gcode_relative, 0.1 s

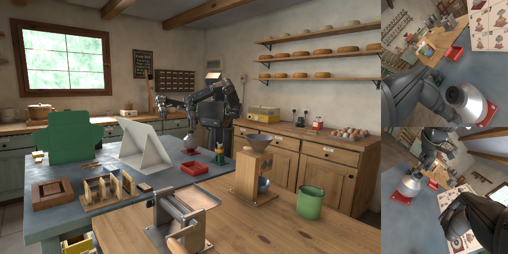R 540 -146 202, 17 20 -97, 62 74 26, 0, tips 18 37 67, 15 40 104, 5 37 62, -8 34 56, -19 32 50. L 535 92 181, 0 0 -100, -57 -82 0, 81, tips 12 10 103, 20 -88 105, 5 -90 105, -8 -34 55, -18 -33 50. Base. Camera 1747 960 491, -79 -57 -20, -59 81 2

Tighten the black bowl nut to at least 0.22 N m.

T1 G91 G1 X0.2 Y0.6 Z0.0
T2 G91 G1 X0.2 Y0.5 Z0.0
